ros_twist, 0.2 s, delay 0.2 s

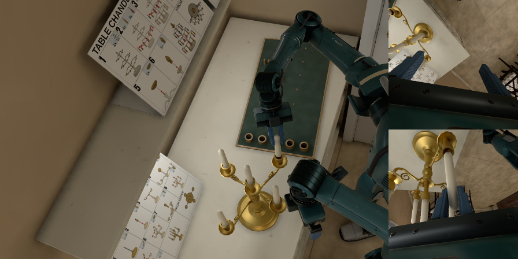R 376 -197 358, 6 49 -87, -99 11 0, 17. L 398 122 582, 0 0 -100, 0 100 0, 110. Base. Camera 525 443 1626, 7 -52 -85, -95 22 -21

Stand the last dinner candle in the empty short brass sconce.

right_twist: {linear: {x: -0.001, y: -0.001, z: -0.016}, angular: {x: 0.00, y: 0.00, z: 0.00}}
right_gripper: {position: 0.000}
left_twist: {linear: {x: 0.000, y: 0.000, z: 0.000}, angular: {x: 0.00, y: 0.00, z: 0.00}}
left_gripper: {position: 0.110}
cmd_vel: {linear: {x: 0.000, y: 0.000}, angular: {z: 0.00}}
